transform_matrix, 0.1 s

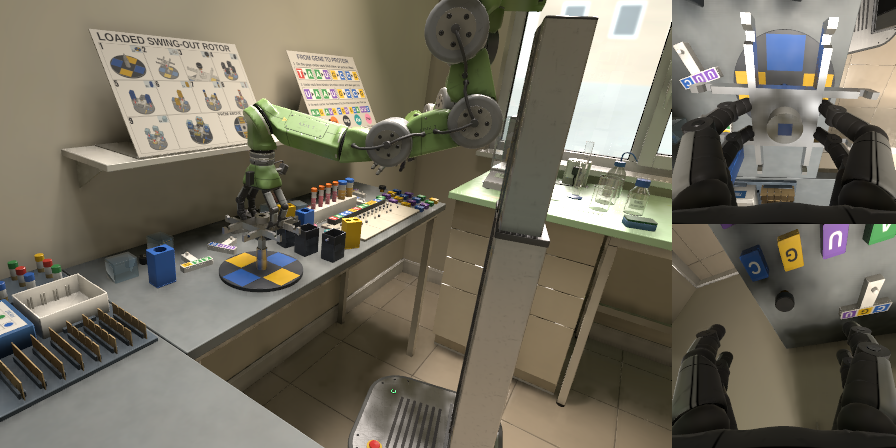R 394 -731 115, 43 -25 -87, 50 86 0, 126, tips 18 -74 147, 18 74 147, -18 74 147, -18 -74 147. L 490 212 147, 0 0 -100, -97 24 0, 70, tips 18 44 147, 18 -42 146, -18 -42 146, -18 43 146. Base. Camera -13 1083 527, 31 -88 -35, -93 -35 7
right matrix: -0.750 0.502 0.431 0.394 0.436 0.865 -0.249 -0.731 -0.498 0.001 -0.867 0.115; gripper: 0.126; thumb: 0.018 -0.074 0.147; index: 0.018 0.074 0.147; middle: -0.018 0.074 0.147; ring: -0.018 -0.074 0.147
left matrix: -0.245 -0.970 0.001 0.490 -0.970 0.245 -0.003 0.212 0.003 -0.001 -1.000 0.147; gripper: 0.070; thumb: 0.018 0.044 0.147; index: 0.018 -0.042 0.146; middle: -0.018 -0.042 0.146; ring: -0.018 0.043 0.146
base: 0.000 0.000 0.000

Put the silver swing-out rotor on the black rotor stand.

right matrix: -0.749 0.502 0.432 0.393 0.435 0.865 -0.249 -0.731 -0.499 0.001 -0.867 0.115
left matrix: -0.241 -0.971 0.001 0.490 -0.971 0.241 0.004 0.212 -0.004 0.000 -1.000 0.144; gripper: 0.055; thumb: 0.018 0.024 0.144; index: 0.018 -0.009 0.138; middle: -0.018 -0.008 0.139; ring: -0.018 0.006 0.137
